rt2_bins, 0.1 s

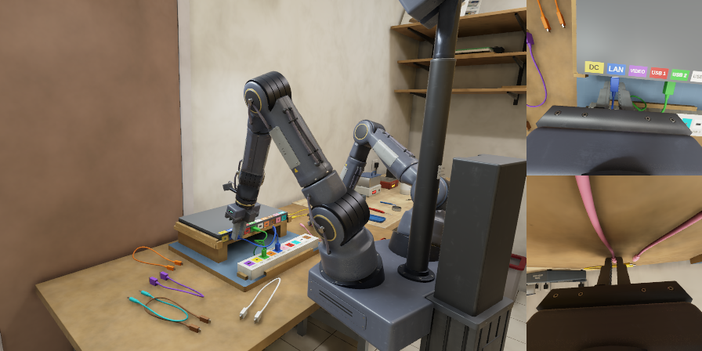R 612 -205 17, 79 -15 -59, 19 98 0, 8. L 451 268 109, 27 7 -96, 25 -97 -1, 14. Base. Camera -485 773 543, 82 -53 -21, -54 -84 2

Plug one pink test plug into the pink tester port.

0 128 128 128 128 128 128 255 128 128 128 128 128 128 255 128 128 128
